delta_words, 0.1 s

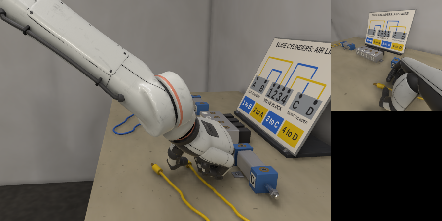R 62 319 625, -19 84 51, 93 -1 36, 9, tips 24 45 155, 25 89 156, 9 62 105, -14 57 94, -30 56 85. Base. Camera 332, 0 28 96, 100 0 0

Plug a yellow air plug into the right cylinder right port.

R left 4 down 8 away 9 tipaway 0 close 1t500500500i500500500m500500501r500500501l500500501 B500500500
